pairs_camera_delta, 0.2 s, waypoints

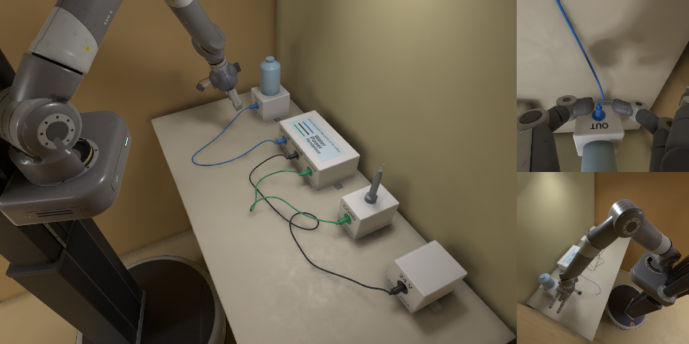R -92 -266 1252, 23 52 82, -43 -70 56, 24, tips 0 -25 158, 30 123 159, 0 23 160, -30 121 160. Base. Camera 816, -3 -69 -72

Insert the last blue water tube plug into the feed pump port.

position x=-31 y=-6 z=-26 rotation rx=-0.4 ry=+0.0 rz=+0.2 grip=-1 thumb thumb_x=+0 thumb_y=+0 thumb_z=+0 index index_x=+0 index_y=+2 index_z=-2 middle middle_x=+0 middle_y=+0 middle_z=+0 ring ring_x=+0 ring_y=+4 ring_z=-3 | base forward=+0 left=+0 turn_left=+0.0
